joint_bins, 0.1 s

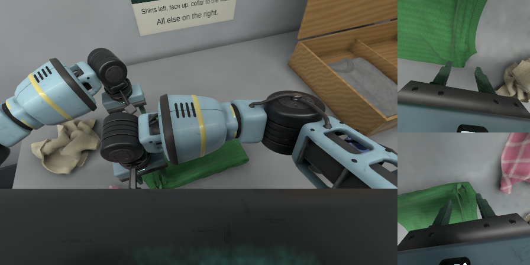R joints 87 -9 -93 92 69 -93 82, 311 131 89, 2 -3 -100, -34 94 -3, 55. L joints 77 37 -66 91 67 -93 67, 513 216 84, 1 -3 -100, -33 94 -3, 55. Torso joints 474. Base. Head 0 57. Camera 137 0 581, 54 0 -84, 0 -100 0

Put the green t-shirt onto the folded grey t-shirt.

126 132 124 129 125 129 127 128 124 125 128 124 125 135 126 126 128 128 128 128 128 128
